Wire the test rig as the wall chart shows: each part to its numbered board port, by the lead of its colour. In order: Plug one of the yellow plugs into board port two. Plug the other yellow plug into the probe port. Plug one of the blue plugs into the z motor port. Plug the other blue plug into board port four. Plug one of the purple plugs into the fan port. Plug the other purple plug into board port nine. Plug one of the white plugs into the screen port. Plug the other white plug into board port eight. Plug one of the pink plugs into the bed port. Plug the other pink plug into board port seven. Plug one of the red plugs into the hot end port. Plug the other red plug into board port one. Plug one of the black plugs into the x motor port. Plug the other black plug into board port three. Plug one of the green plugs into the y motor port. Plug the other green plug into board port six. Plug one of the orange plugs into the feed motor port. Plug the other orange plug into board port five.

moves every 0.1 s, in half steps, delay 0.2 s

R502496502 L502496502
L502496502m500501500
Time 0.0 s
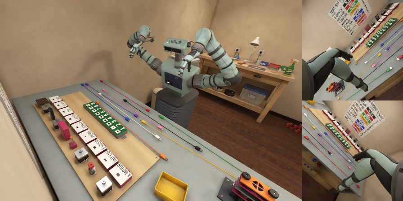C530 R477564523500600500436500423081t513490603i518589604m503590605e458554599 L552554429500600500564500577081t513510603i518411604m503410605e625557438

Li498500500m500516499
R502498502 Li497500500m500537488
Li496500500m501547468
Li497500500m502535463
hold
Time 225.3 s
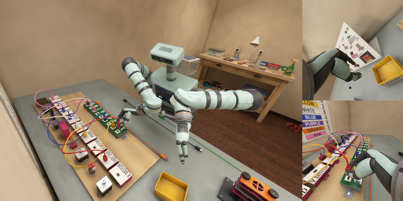C530 R474618385450569447427500568005t513527604i514550605m506538553e476559447 L543594325525590466526528592018t513482604i513440605m506463562e612558374

hold
hold
hold
hold
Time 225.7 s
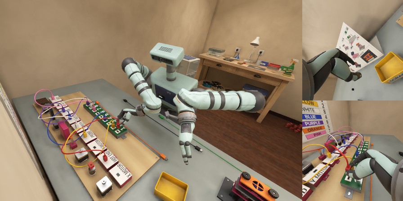C530 R474618385450569447427500568005t513527604i514550605m506538553e476559447 L543594325526590466527527592018t513482604i513440605m506463562e613558374

R500496504
hold
L498496506
hold
L500494504
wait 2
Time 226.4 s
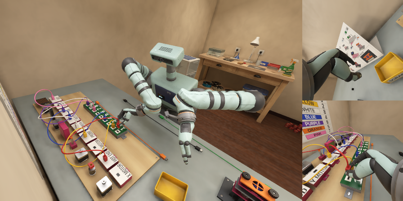C530 R473618385450569447427500568005t513527604i514550605m506538553e476559447 L543594325526590466526527592018t513482604i513440605m506463562e613558374

R498502502
R496508502500498500500
R494514504
R494516504500498502500
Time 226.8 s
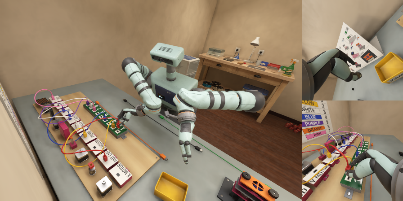C530 R473619385450569447427500568005t513527604i514550605m506538553e475560447 L543594325526590466526527592018t513482604i513440605m506463562e613558374

R496514502
R500510502
R500508502
R500508502
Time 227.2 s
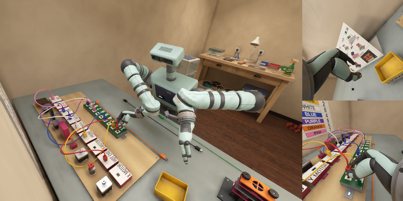C530 R472623385451569447426499567005t513527604i514550605m506538553e475562446 L543594325526590466527527592018t513482604i513440605m506463562e613558374

R500506504
R498504502
hold
R498502502
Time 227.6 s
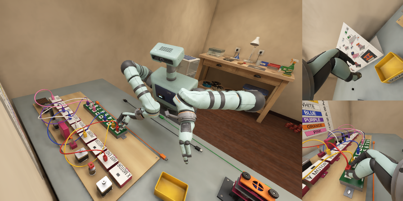C530 R472624385450568446426499567005t515526604i514549605m506538553e475563445 L543594325526590466526528592018t513482604i513440605m506463562e612558374

hold
hold
Rt499514495
hold
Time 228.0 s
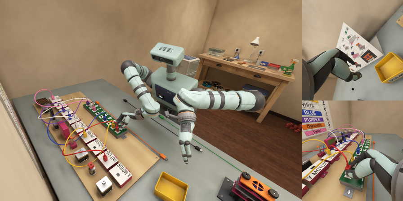C530 R472625385450568446426499567005t515526604i514549605m506538553e475563445 L543594325526590466526527592018t513482604i513440605m506463562e612558374

hold
R498498502513500489500t500522491i504478489
R498496500524500478500t501531485i506471482
R498496500528500474500t501531485i506470482
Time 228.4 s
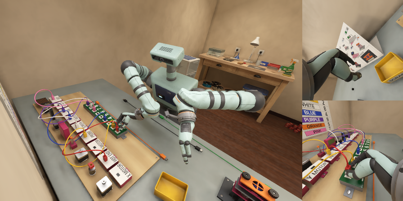C530 R472624385453572449426499567004t515527604i514549605m506538553e474563445 L543594325526590466526527592018t513482604i513440605m506463562e612558374

R498496500528500474500t501532485
R498498500528500474500
R498502500526500476500t501532484
R498510502515500485500
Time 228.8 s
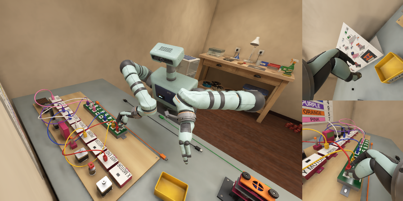C530 R472624385466587464426499567004t515527604i514548604m506538553e473563446 L543594325526590466526527592018t513482604i513440605m506463562e613558374

R498520504506500494500
R498524502502500498500
R498522502
R498520502t504532484i506471484
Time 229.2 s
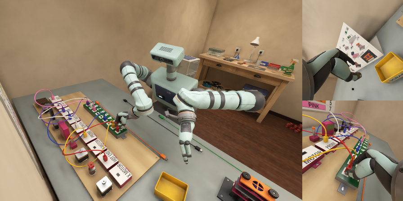C530 R472626385473593473426499567004t514527604i514548604m506538553e474565445 L543594325526590466526528592018t513482604i513440605m506463562e612558374

hold
R496510502
R498504502 L498498500
R498502504
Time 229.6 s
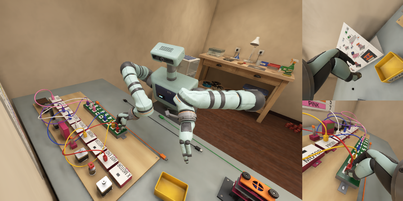C530 R472627385474592472426499567004t515527604i514549605m506538553e473565445 L543594325526590466526528592018t513482604i513440605m506463562e612558374

hold
hold
R498500504t502529486i505473485
R498496504t501522491i504480491m500500499
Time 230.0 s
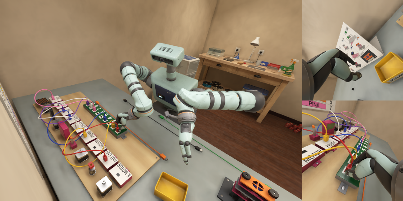C530 R472627385474593473426499567004t515527604i513549605m506538553e474564445 L543594325526590466526527592018t513482604i513440605m506463562e612558374

R498492504t501518493i503484493
R500490504t500515495i502488495
R500488504t500512496i501490496
R500486504t500511497i500491497
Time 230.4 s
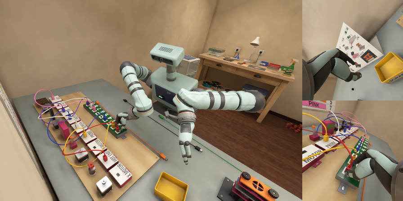C530 R472626385474593473426498567005t514526604i515549605m506538552e474564445 L543594325526590466526527592018t513482604i513440605m506463562e613558374

Rt501509498i501493498
Ri501493498
Rt502508498i501494498m500500501
Rt502507498
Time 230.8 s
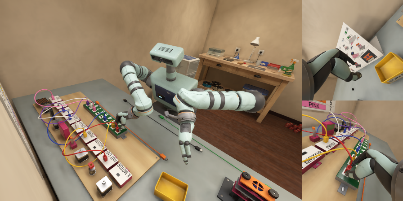C530 R472625385474593473426499567006t513526605i513550605m506538552e474563445 L543594325526590466526528592018t513482604i513440605m506463562e613558374

Rt502505499i501496499
Rt500502500i500498500
Rt500499500i500501500m500500499
Rt500499500
Rt500498500i500502500
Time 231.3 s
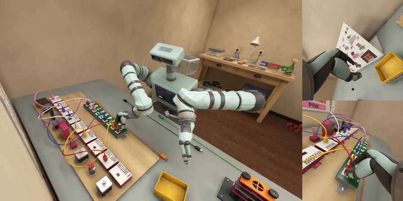C530 R472625385474593473426499567007t513525605i513551606m506538553e474563445 L543594325526590466526528592018t513482604i513440605m506463562e613558374

Rt500498500i500502500
Rt500495500i500506500m500500502
Rt500494500i500507500m500500504
Rt500496500m500500506
Rm500500505
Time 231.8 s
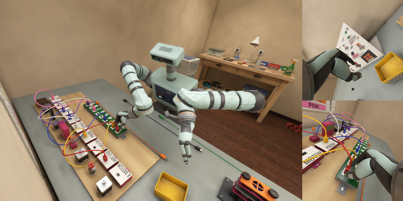C530 R472625385474593473426499567013t513521605i513555606m506538553e474563445 L543594325526590466526527592018t513482604i513440605m506463562e613558374

Rm500500505
Rm500499504
Rm500499503
hold
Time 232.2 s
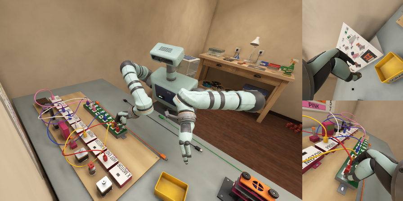C530 R472625385474593473426499567018t513518605i513560606m506537560e474563445 L543594325526590466526527592018t513482604i513440605m506463562e613558374

hold
R502494506
R505488508
R515476517m500500501
R522464528e499480510
